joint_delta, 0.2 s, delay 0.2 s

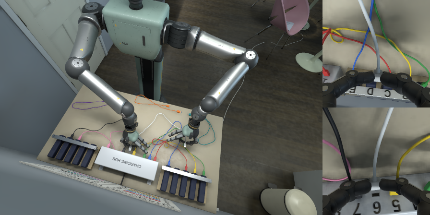R joints 88 -8 -115 71 -58 -19 78, 606 112 40, 43 6 -90, -4 100 5, 10, tips 0 -16 130, 23 101 130, 0 12 131, -23 103 128. L joints 105 83 -124 116 -47 -17 28, 511 422 95, 44 -5 -90, -1 100 -6, 7, tips 0 15 129, 23 -96 134, 0 -10 131, -23 -103 129. Torso joints 770. Base. Camera 768 305 966, -46 -8 -89, -26 96 5

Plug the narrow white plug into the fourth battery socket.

R500476494447488524471490t500519486i500500500m500473480r500500500 L500500500500499500501493t500482487i500500500m500526480r500497497 B500500500
